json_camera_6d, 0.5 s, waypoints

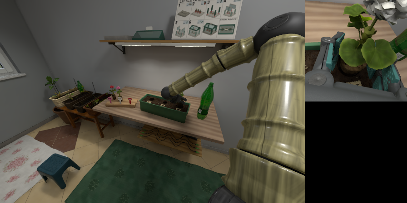R 236 -13 848, 60 18 78, 69 38 -62, 56. Base. Head -28 31. Camera 579, 0 -86 -52
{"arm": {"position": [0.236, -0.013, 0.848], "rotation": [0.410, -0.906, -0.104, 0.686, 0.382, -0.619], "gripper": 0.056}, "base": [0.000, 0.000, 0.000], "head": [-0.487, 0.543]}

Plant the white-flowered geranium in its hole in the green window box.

{"arm": {"position": [0.237, 0.012, 0.861], "rotation": [0.410, -0.906, -0.103, 0.688, 0.381, -0.617], "gripper": 0.053}, "base": [0.000, 0.000, 0.000], "head": [-0.485, 0.543]}
